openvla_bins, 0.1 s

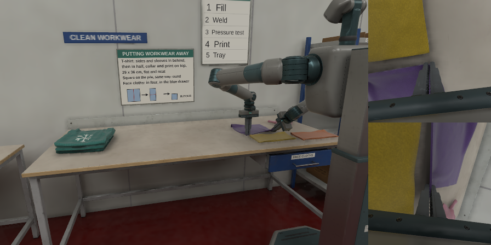R 652 53 1631, -15 44 89, -15 -89 42, 3. L 449 74 1588, 2 97 25, -98 7 -20, 4. Base. Camera 1285, -2 -97 -24

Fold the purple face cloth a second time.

128 128 128 128 128 128 37 127 128 128 128 128 127 39 128 128 128
